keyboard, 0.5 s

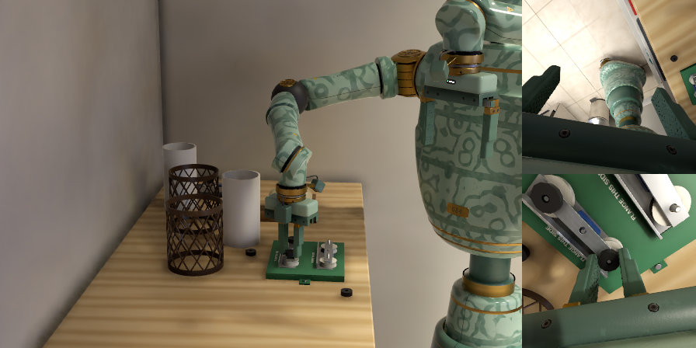R 66 645 1626, 0 100 0, 83 0 -55, 24. L 325 313 1267, 0 100 0, -64 0 77, 110. Base. Camera 1593, 0 28 96, 100 0 0

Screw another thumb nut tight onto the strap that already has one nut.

R> e29 x6
